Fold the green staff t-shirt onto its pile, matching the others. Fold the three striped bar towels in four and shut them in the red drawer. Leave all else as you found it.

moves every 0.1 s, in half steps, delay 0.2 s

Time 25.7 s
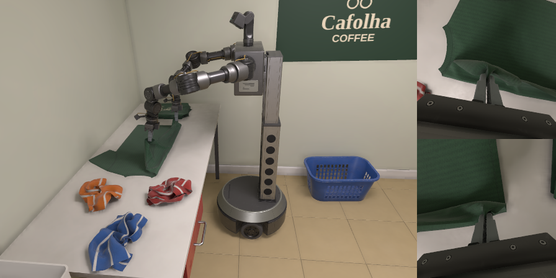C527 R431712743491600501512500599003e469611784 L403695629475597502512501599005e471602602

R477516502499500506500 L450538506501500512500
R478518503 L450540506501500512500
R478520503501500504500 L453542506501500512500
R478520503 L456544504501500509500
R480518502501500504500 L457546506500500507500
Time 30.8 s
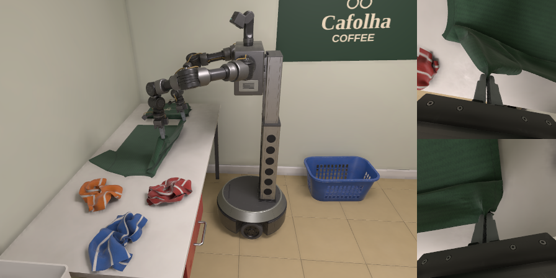C527 R449711740516599498512500599003e469614786 L429687626507600499512500599005e473594598

L501498502
hold
hold
hold
hold
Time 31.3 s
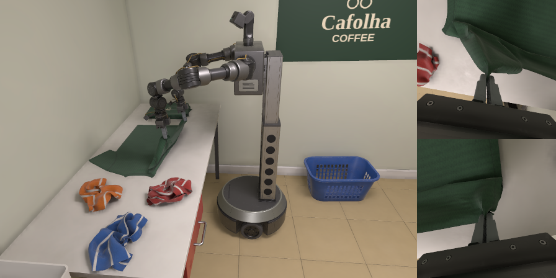C527 R450711741517598498512500599003e469614786 L431687626509600499512500599005e473593599

hold
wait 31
R503500500501500502500 L509498499
R507500500501500504500 L520496498500500503500
R510498500500500507500 L532494497
R513498498501500509500 L541494495501500504500
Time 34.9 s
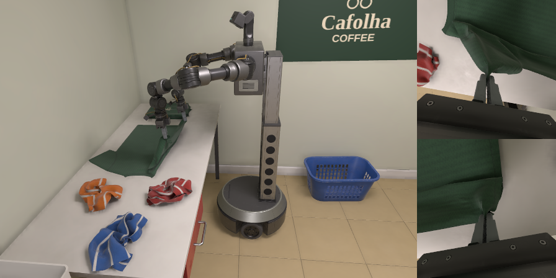C527 R450711740517599498512500599003e469614786 L432687626509600499512500599005e475593597

R513498498501500512500 L545494495501500504500
R515500497501500512500 L548496495502500506500
R514500500501500512500 L548498495500500507500
R516500498501500512500 L548498495
R516498498501500512500 L547498494501500504500
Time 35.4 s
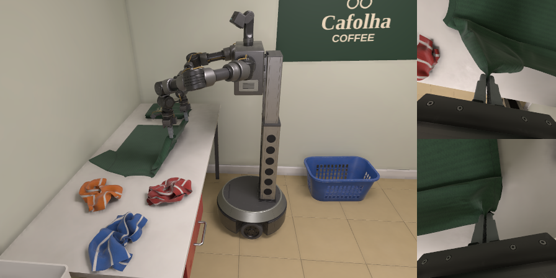C527 R454711740507600499512500599003e469614790 L443686624503600500512500599005e483593588

R514498500501500512500 L545500495501500504500
R514500500501500509500 L544504496502500506500
R513504498502500506500 L544510496502500506500
R515506497501500504500 L544516493501500504500
R516508498501500504500 L543522494501500504500
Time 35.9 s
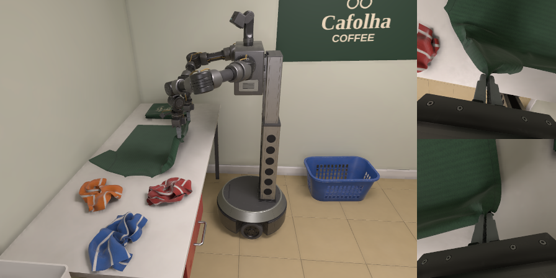C527 R457711740499600500512500599003e470614792 L454686623499600500512500599004e492595580

R514510500500500507500e500504500 L541526495501500504500e528510480
R514510500500500507500e500506497 L539530497500500507500e527512483
R513508498 L537530496
R512508499501500504500 L532528497501500504500
R509508499 L525524497
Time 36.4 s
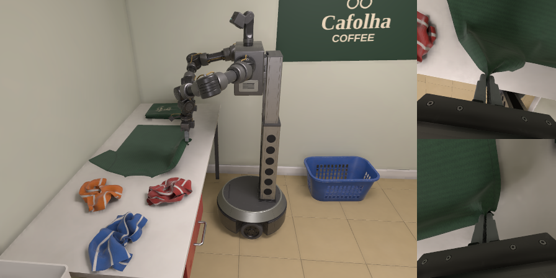C527 R460713739494600501512500599003e470616792 L464693622494600500512500599005e499599575

R506506501 L515516497500500503500
R503504500501500502500 L509508499
R501502502 L503502500501500502500
hold
hold
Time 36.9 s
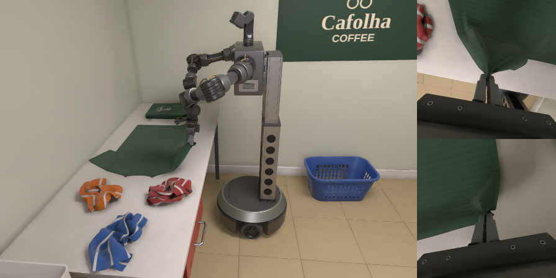C527 R462715739491600501512500599003e470617791 L468697621492600500512501599005e502601574

hold
hold
hold
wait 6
R498496501499500498500 L491494501499500498500
R494494502 L482486503
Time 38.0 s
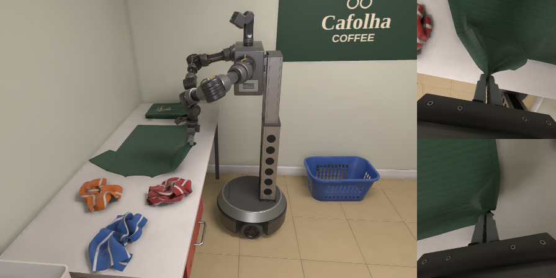C527 R462715739491600502512500599003e470617791 L468697621491600501512500599005e502601574

R487492502499500496500 L470478506499500496500
R484492502498500494500 L463474507498500494500
R481488501498500494500 L454472508500500493500
R478488503498500494500 L450474506500500493500
R478490503499500491500 L449478507500500493500
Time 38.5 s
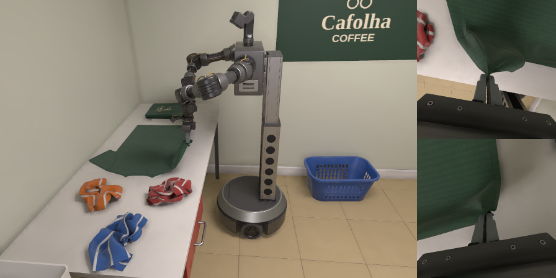C527 R459712739496600500512500599003e470615792 L459691623496600501512500599004e496598577

R478494503499500491500 L449482507498500494500
R475496503498500494500 L446488507498500494500e455480537
R473498504498500494500 L444492508e456484539
R472498505498500494500 L444494508498500497500
R469498505500500493500 L443494509499500496500
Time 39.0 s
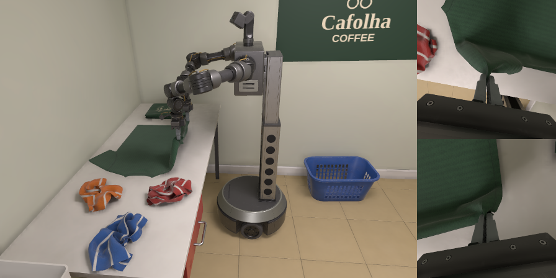C527 R453711740501600499512501599003e470614792 L447688624501600500512500599004e486594585

R469498505501500494500 L441496507
R471498504501500494500 L440498506500500497500
R472500503499500496500 L443498506499500498500
R475500503498500494500 L446498507499500498500
R478500503 L444502508
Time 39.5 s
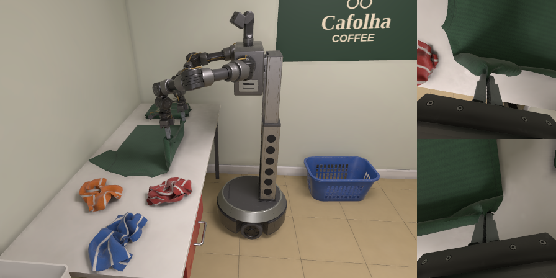C527 R446711741507600499512500599003e469613787 L433687626504600500512500599004e476594595

R480502502499500496500 L446508507
R480504502 L446518507500500503500
R482508503500500497500 L445526505499500506500
R484510502500500497500 L446532507
R487512502 L449536507501500504500
